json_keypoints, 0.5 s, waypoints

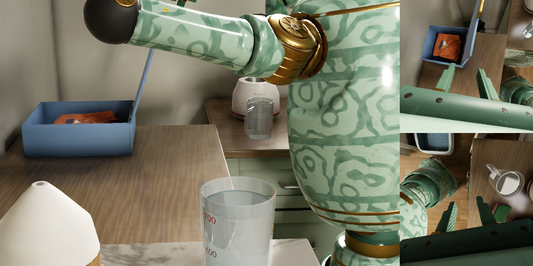R 372 -99 149, 0 0 -100, 91 -42 0, 40. L 401 255 329, 57 -15 -81, -62 -73 -30, 43. Base. Camera -543 1049 460, 69 -66 -31, -69 -72 0
{"right": {"points": [372.6, -99.7, 269.3, 345.3, -86.7, 149.4, 399.5, -111.5, 149.2]}, "left": {"points": [333.2, 272.5, 425.8, 381.8, 232.1, 319.0, 420.8, 277.9, 338.1]}, "base": [0.0, 0.0, 0.000]}

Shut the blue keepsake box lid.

{"right": {"points": [372.7, -99.8, 269.3, 345.4, -86.8, 149.4, 399.6, -111.6, 149.2]}, "left": {"points": [355.5, 261.7, 400.8, 406.0, 222.5, 294.9, 442.9, 266.1, 313.3]}}
